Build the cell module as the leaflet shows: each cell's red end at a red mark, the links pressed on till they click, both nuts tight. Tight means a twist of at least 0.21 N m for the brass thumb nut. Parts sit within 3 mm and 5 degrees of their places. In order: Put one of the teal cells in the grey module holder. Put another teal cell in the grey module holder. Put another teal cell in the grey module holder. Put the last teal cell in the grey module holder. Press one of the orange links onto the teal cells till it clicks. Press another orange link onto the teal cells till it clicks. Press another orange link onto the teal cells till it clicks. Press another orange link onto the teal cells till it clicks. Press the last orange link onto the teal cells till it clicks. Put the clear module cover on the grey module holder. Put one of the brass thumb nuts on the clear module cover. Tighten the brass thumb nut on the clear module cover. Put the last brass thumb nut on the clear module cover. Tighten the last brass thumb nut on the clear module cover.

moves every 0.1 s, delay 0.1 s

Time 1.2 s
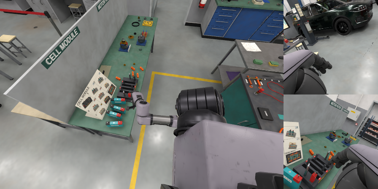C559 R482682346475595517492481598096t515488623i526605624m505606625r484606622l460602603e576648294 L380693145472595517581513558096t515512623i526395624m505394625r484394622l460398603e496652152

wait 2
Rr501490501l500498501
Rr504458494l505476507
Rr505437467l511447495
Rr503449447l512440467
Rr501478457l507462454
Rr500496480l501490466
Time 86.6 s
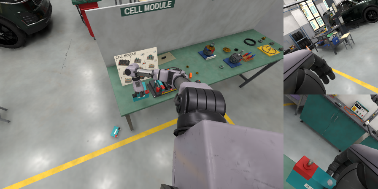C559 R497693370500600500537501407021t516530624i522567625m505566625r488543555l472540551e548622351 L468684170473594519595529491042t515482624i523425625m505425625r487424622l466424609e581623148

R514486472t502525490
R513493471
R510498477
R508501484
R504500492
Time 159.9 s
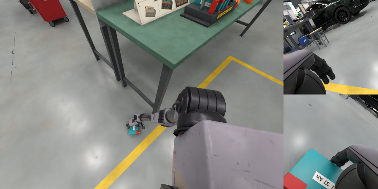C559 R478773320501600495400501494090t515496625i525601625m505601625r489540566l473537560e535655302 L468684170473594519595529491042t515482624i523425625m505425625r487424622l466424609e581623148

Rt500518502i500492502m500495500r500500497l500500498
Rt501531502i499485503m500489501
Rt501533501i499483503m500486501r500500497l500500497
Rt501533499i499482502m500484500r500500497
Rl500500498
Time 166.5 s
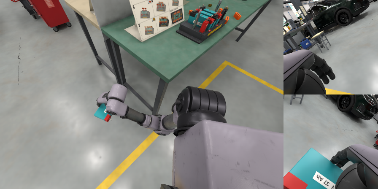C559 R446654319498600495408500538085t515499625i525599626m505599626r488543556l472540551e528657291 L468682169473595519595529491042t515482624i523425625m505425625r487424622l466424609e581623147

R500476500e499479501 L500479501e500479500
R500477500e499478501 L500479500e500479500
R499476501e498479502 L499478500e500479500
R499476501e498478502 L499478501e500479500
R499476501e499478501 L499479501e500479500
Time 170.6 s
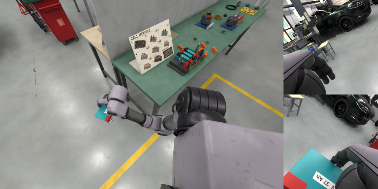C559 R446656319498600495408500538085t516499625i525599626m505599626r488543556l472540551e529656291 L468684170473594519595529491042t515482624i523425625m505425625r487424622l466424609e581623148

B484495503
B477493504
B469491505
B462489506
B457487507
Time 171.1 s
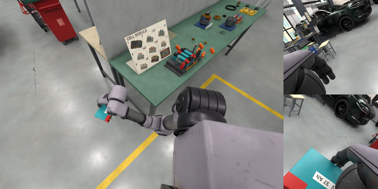C559 R445656319498600495408500538085t516499625i525599625m505599626r488543556l472540551e528656290 L468684170473594519595529491042t515482624i523425625m505425625r487424622l466424609e579623148

L501500500 B451485508
R500497501 B446484509
B441483510
B437481510
B434480511
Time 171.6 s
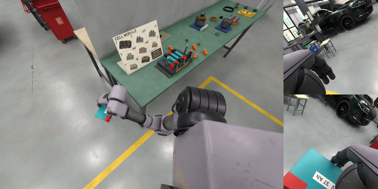C559 R446656319498600495408500538085t516499625i525599625m505599626r488543556l472540551e526656290 L468684169473594519595529491042t515482624i523425625m505425625r487424622l466424609e577623148

B432479511
B431479511
Rt502533499i500483502m499485500 B430479511
Ri500483502m499485500 B430479512
Ri500483502m499485499 B429479512
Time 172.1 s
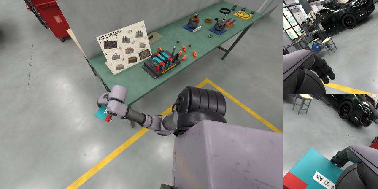C559 R445656319498600495408500538085t516499625i525599625m505599626r488543556l472540551e526656290 L468684169473594519595529491042t515482624i523425625m505425625r487424622l466424609e577623147

Ri500483502m499484499 B432479511
Ri500483502m499484499 B434480511
Ri500483502m499485500 B438481511
Ri500483502m499485499 B441482510
Ri500483502m499485499 B445483509
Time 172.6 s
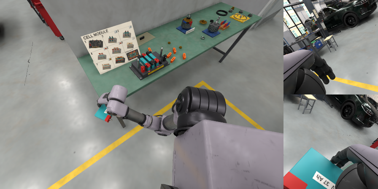C559 R446656319498600495408500538085t515499625i525599625m505599626r488543556l472540551e526656290 L468684169473594519595529491042t515482624i523425625m505425625r487424622l466424609e577623147

Ri500483502m499484499 B450485508
Ri500483502m499485500 B456487507
Ri500483502m499485500 B462489506
Ri500483502m499485500 B469491505
Ri500483502m499484499 B476493504
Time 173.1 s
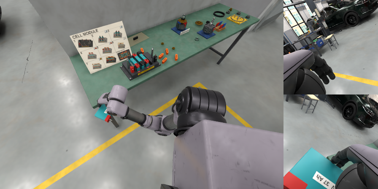C559 R446656319498600495408500538085t515499625i525599625m505599626r488543556l472540551e527656290 L469684169473594519595529491042t515482624i523425625m505425625r487424622l466424609e579623148

Rt501533499i500483502m499484499 B483495503
Ri500483502m499484499 B490497502
Rt502533499i500483502m499484500
Ri500483502m499484500
Ri500483502m499484500
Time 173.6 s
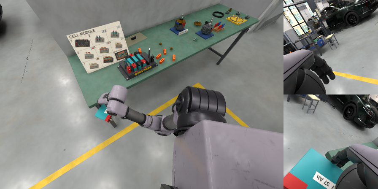C559 R446656319498600495408500538085t514499625i525599625m505599626r488543556l472540551e529656291 L468684169473594519595529491042t515482624i523425625m505425625r487424622l466424609e581623148

Ri500483502m499484499
Ri500483502m499484499
Rt503533499i500483502m499484499
Ri500483502m499484500
Ri500483502m499484500
Rt503533499i500483502m499484499
Ri500483502m499484499
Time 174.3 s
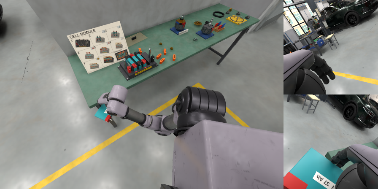C559 R446656319498600495408500538085t515499625i525599625m505599626r488543556l472540551e529656291 L468684169473594519595529491042t515482624i523425625m505425625r487424622l466424609e581623148

R500497502i500483502m499484499
R500498510500503500500i500483502m499484500
R501500521500507500500i500483502m499484500
R503502534501512500500i500483502m499484500
R504503544501515500500i500483502m499484499
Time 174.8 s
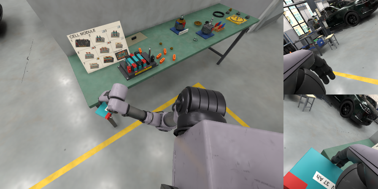C559 R446656325498600495411500545085t515499625i525599625m505599626r488543556l472540551e531655296 L468684169473594519595529491042t515482624i523425625m505425625r487424622l466424609e581623148

R504503549501517500500i500483502m499484499
R504504552501518500500i500483502m499484499
R504505552501518500500i500483502m499484499
R504506552501518500500i500483502m499485500
R504508548501517500500i500483502m499485500
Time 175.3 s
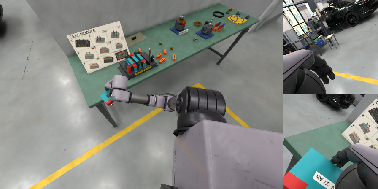C559 R448660351498600497429500570085t515499625i525599625m505599626r488543556l472540551e541647323 L468684169473594519595529491042t515482624i523425625m505425625r487424622l466424609e581623148

R503510543501515500500i500483502m499484499
R502512532501511499500i500483502m499484499
R501511520501507500500i500483502m499484499
R500506509501504500500i500483502m499484499
Ri500483502m499484499
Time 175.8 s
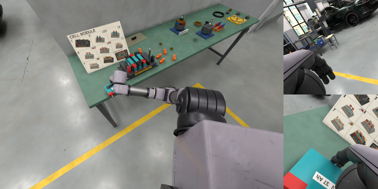C559 R450667368498600498445500584085t515499625i525599625m505599626r488543556l472540551e543641333 L468684169473594519595529491042t515482624i523425625m505425625r487424622l466424609e581623148

R500498501500500500500i500483502m499484499
Ri500483502m499485500
Ri500483502m499485500
Ri500483502m499484499
Ri500483502m499484499
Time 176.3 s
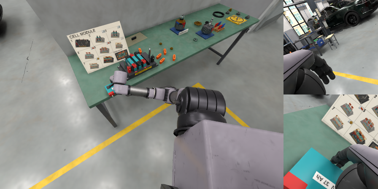C559 R450667368498600498446500584085t515499625i525599625m505599626r488543556l472540551e543641333 L468684169473594519595529491042t515482624i523425625m505425625r487424622l466424609e581623148

R499497500i500483502m499484499
R498496501i500483502m499484499
Ri500483502m499484500
Ri500483502m499484500
Ri500483502m499484499
Ri500483502m499484499
